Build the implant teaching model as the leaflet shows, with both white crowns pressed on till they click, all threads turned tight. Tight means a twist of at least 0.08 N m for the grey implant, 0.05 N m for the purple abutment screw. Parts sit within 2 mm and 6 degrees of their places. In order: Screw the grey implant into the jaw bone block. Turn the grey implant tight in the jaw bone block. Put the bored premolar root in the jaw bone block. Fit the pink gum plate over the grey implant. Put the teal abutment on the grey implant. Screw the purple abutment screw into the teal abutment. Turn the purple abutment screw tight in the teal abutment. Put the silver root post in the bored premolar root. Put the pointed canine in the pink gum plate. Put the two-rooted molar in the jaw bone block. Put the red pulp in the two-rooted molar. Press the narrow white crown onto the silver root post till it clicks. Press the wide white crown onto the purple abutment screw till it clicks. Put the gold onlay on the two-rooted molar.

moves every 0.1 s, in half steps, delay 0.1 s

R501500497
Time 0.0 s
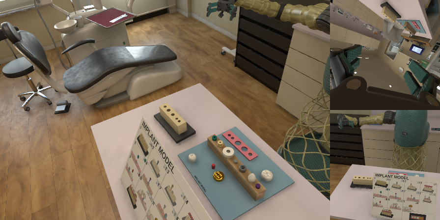C541 R554618557456506411589510456112e677666658

B504500501
B515500503
R496500497 B528500505
B540500508
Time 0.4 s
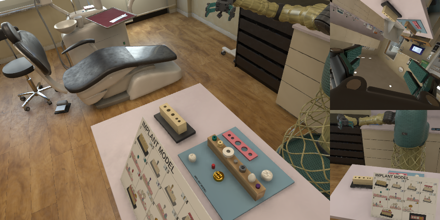C541 R548618554456506410590510457112e669666655

B550500510
B556501511
B559501512
B558501511
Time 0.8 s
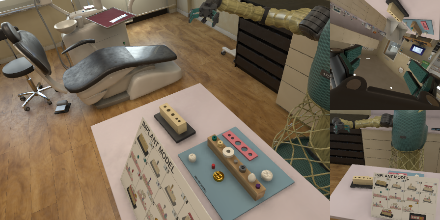C541 R523618540460506409591510460112e641666646

B552500510
B543500508
B531500507
B517500504
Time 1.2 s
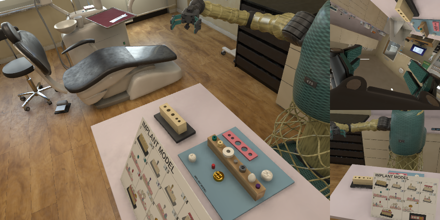C541 R503618529462507408592510463112e619666637

hold
hold
hold
hold
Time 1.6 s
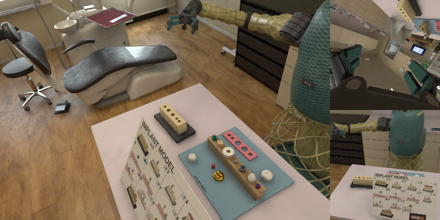C541 R502618528462506408592510463112e618666637

hold
hold
hold
hold
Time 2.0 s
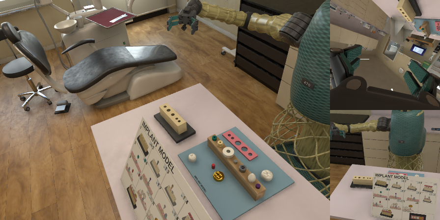C541 R502618528462506408592510463112e618666637

R498498483504500498500
R495494462506500495500
R490490429512502492500
R485486402515504490500
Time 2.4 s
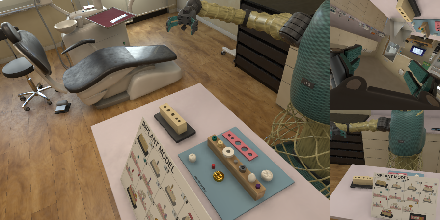C541 R501617520462512408592509463112e612658638

R483482381518504487500
R483482370522504485500
R481482367522504485500
R482482377520506486500
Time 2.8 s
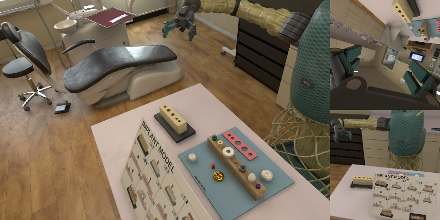C541 R496614493462530412592504462112e589634633

R489486419513504491500
R497494466
R500498496
R499500498500500500500
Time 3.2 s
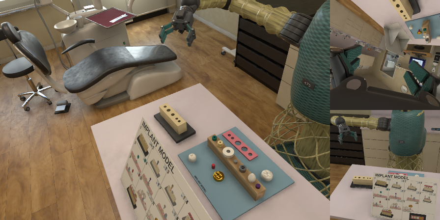C541 R495612483462536415592502460112e579626629

R499498489502500499500
R500496487
R503496487503500501500
R503498487502500499500
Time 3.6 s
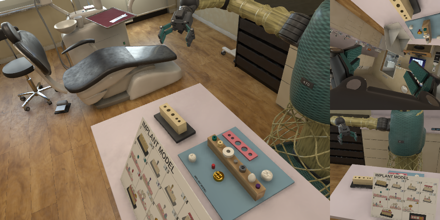C541 R494612481463537415592503461112e577624627

R501498488502500499500
R498500492502500499500e499478498
R497500495e518422500
R500496491502502499500e520414499
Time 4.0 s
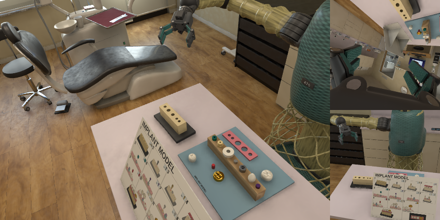C541 R494612479463538415592502461112e576621627

R498496492e522412500
R496494496504504498500
R494496501
R492496502
